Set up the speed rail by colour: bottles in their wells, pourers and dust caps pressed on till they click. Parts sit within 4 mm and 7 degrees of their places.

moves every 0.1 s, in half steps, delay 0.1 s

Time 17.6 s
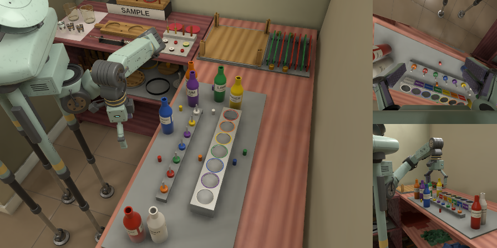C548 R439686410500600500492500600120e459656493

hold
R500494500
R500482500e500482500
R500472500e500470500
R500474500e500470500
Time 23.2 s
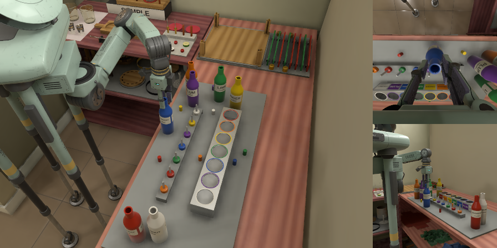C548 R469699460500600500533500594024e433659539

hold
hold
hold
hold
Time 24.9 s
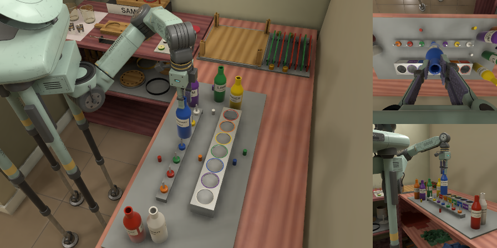C548 R492672426499600501533500594023e459641505

R574522418
R574528420
R568528428
R560526436
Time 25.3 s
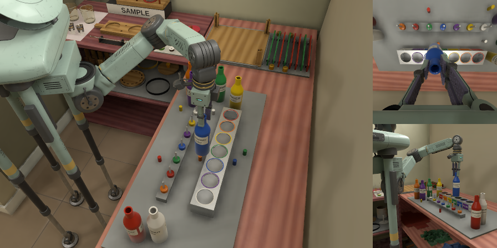C548 R508677409499600500533500594023e470643486

R545520455
R529514471
R516508486
hold
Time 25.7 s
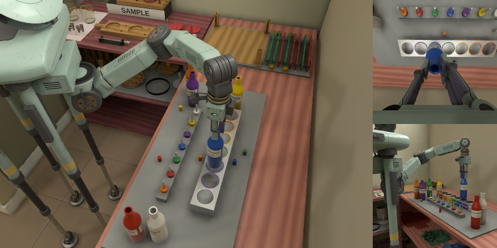C548 R515681402500600500533500594023e473646478

hold
hold
hold
R500506502
R498514502
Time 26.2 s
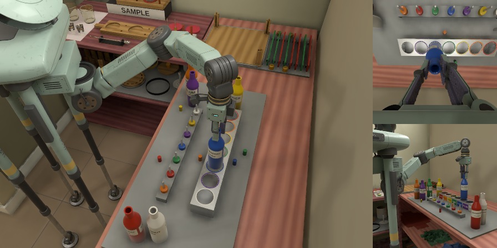C548 R515682402500600500533500594023e473646478

R498522502
R500530502
R500542500
R500550500e504516512
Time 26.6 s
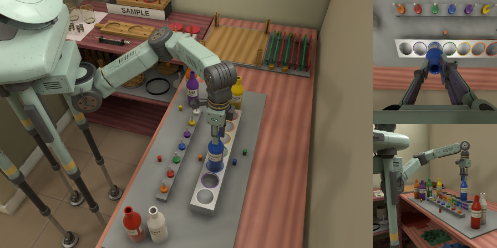C548 R515689402500600500533500594023e474649481

R500546500e504514510
R500532500e504512506
R500520500
R498512500
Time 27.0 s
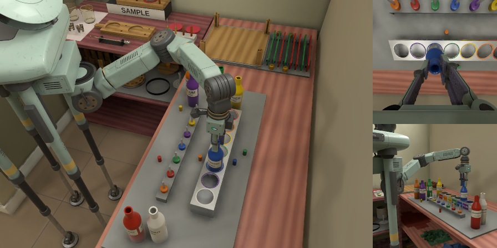C548 R515697402500600500533500594023e475652482

hold
R500500500
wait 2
R500502500500500500518
hold
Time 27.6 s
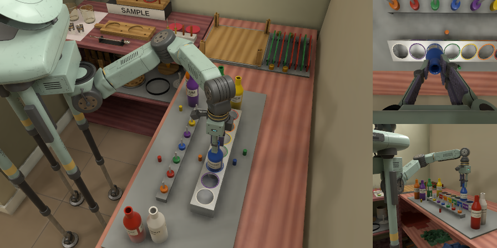C548 R515698402500600500533500594023e475652482

hold
hold
hold
hold
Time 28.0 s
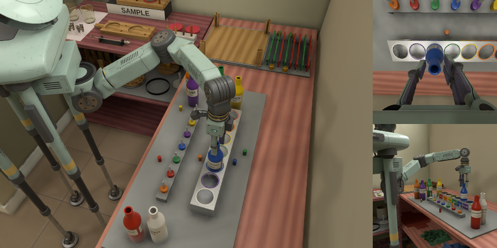C548 R515698402500600500533500594042e475652482

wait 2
R500484500
R498468500
R492456496
R482454491
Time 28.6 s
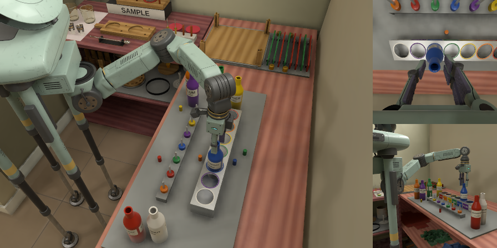C548 R514693402500600500533500594042e475650481

R471458477
R461464463
R448472448
R440480434e503492454
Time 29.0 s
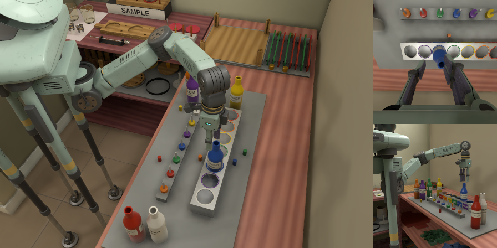C548 R506684394500600500533500594042e473645476

R436486426e510506444
R431492418
R429498416
R427500414
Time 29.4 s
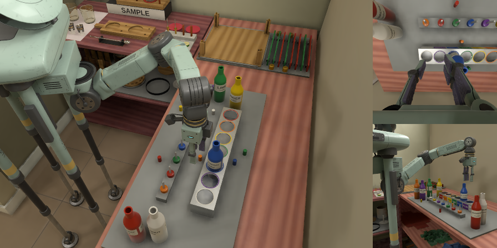C548 R493682379500600500533500594042e474645462

R429506414
R429510414
R436512420
R438512426e490512428
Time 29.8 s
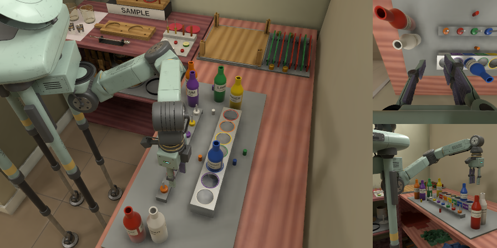C548 R478683361500600500533500594042e472645446

R446514434e496526434
R452518443e494524442
R465520459
R477516475
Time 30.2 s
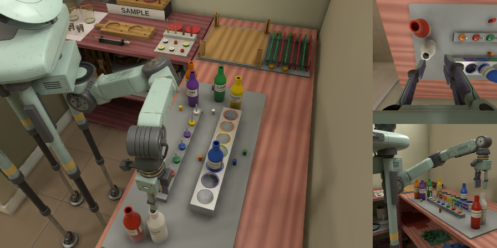C548 R467687347500600500533500594042e471649433

R492508490
R498504498
R500500500
hold
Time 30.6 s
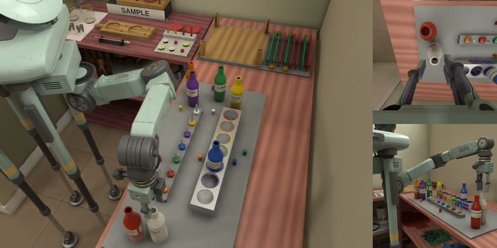C548 R465688345500600500533500594042e471649432

R500502500
R500516500
R502532500
R502540500
R500538500
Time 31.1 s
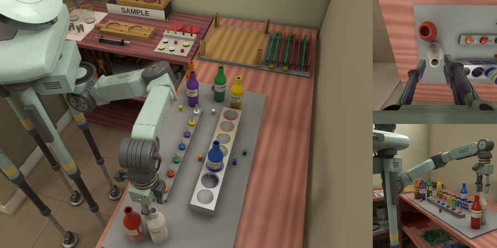C548 R465694345500600500533500594042e472652433

R498530500
R500522500
hold
R500504500
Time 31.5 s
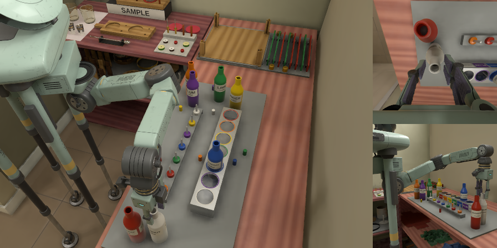C548 R465699345500600500533500594042e473654433

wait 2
R500500500500500500460
R500500500500500500460
R500500500500500500460
R500500500500500500462
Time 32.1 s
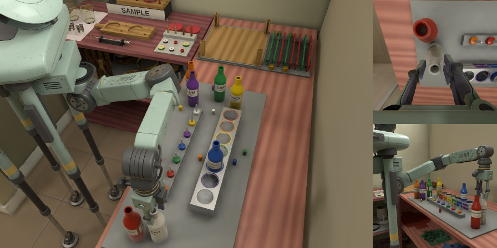C548 R465699345500600500533500594034e473654433

hold
hold
hold
hold
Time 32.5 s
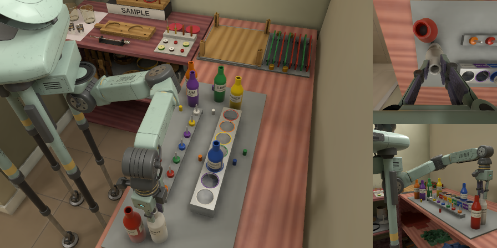C548 R465699345500600500533500594024e473654433

hold
hold
R500482500
R502464502
R516448510
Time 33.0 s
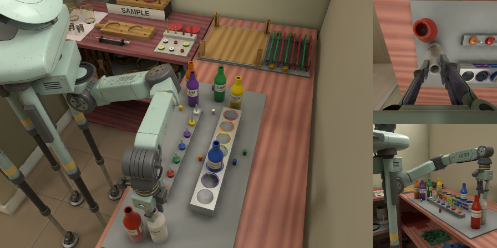C548 R465696345500600500533500594024e473653433

R535442521
R553444532
R567446540
R573452546
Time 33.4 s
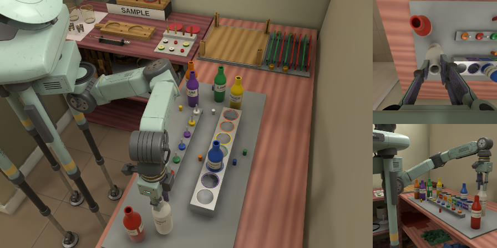C548 R476684351500600500533500594024e472649438

R578462550
R580476552
R580488554
R572500550
